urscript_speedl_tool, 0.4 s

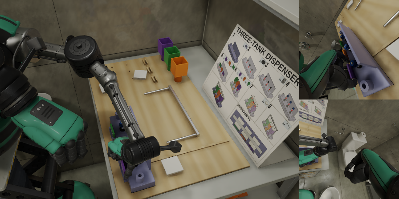R -142 408 292, 0 100 1, 95 1 -31, 0, tips 15 37 123, 18 49 125, 7 44 68, -10 41 61, -22 40 55. L -76 679 444, -22 97 -8, 32 0 -95, 38, tips 15 -10 124, 15 -82 125, 6 -44 65, -10 -42 58, -22 -41 52. Base. Camera 729, 0 68 73, 100 0 0

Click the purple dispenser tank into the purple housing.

speedl(in_tool([0.000, 0.000, 0.000, 0.00, 0.00, 0.00]), a=5) # right
rq_move(255) # right
set_thumb([0.000, 0.000, 0.000]) # right
set_index([0.000, 0.000, 0.000]) # right
set_middle([0.000, 0.000, 0.000]) # right
set_ring([0.000, 0.000, 0.000]) # right
set_little([0.000, 0.000, 0.000]) # right
speedl(in_tool([-0.008, -0.003, -0.030, 0.00, 0.00, 0.00]), a=5) # left
rq_move(157) # left
set_thumb([0.000, 0.000, 0.000]) # left
set_index([0.000, -0.003, 0.000]) # left
set_middle([0.000, 0.001, 0.013]) # left
set_ring([0.000, 0.003, 0.009]) # left
set_little([0.001, 0.002, 0.008]) # left
set_base([0.000, 0.000, 0.000])
